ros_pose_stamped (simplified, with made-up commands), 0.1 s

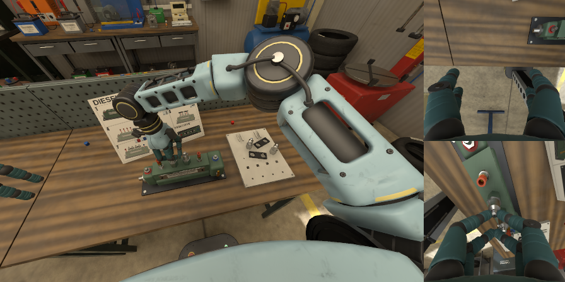R 418 54 178, -10 -23 -97, 92 -39 0, 5, tips 19 -10 130, 19 11 130, -19 5 129, -19 -5 129. L 315 398 306, 0 0 -100, 0 -100 0, 112, tips 19 66 131, 19 -66 131, -19 -66 131, -19 66 131. Base. Head -13 52. Camera 126 -14 597, 61 -14 -78, -22 -98 0
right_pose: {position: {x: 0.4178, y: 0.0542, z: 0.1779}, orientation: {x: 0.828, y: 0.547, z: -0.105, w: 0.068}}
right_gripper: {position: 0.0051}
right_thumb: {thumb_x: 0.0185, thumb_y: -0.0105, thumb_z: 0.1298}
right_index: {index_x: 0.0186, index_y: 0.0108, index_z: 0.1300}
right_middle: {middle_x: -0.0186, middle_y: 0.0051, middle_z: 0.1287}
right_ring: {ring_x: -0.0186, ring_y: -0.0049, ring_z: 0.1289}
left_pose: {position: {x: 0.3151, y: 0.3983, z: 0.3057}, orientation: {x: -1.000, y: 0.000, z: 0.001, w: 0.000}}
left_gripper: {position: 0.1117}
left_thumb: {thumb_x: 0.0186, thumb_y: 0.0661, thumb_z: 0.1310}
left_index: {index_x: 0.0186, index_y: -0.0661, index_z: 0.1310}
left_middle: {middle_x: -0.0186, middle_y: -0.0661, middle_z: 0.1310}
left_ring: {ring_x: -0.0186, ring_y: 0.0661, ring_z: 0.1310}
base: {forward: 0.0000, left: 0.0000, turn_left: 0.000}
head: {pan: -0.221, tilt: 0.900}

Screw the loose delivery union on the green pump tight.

right_pose: {position: {x: 0.4108, y: 0.0611, z: 0.1783}, orientation: {x: 0.959, y: 0.256, z: -0.122, w: 0.032}}
right_gripper: {position: 0.0000}
right_thumb: {thumb_x: 0.0189, thumb_y: 0.0082, thumb_z: 0.1204}
right_index: {index_x: 0.0196, index_y: -0.0180, index_z: 0.1131}
right_middle: {middle_x: -0.0186, middle_y: -0.0189, middle_z: 0.1137}
right_ring: {ring_x: -0.0186, ring_y: 0.0192, ring_z: 0.1129}
left_pose: {position: {x: 0.3156, y: 0.3983, z: 0.3057}, orientation: {x: -1.000, y: 0.000, z: 0.001, w: 0.000}}
base: {forward: 0.0001, left: 0.0000, turn_left: 0.000}
